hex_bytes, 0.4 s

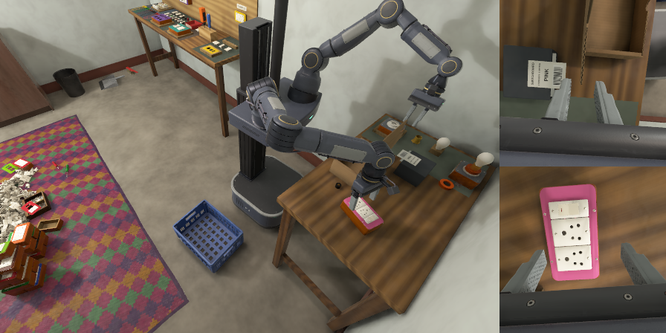R 423 751 468, 8 99 -15, -90 0 -45, 91. L 677 624 783, -26 94 -23, -65 0 76, 28. Base. Camera 856, 0 76 65, 100 0 0

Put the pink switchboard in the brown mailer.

81C764AD67FE80080F19A7FA7FE800800800800BF2800800800
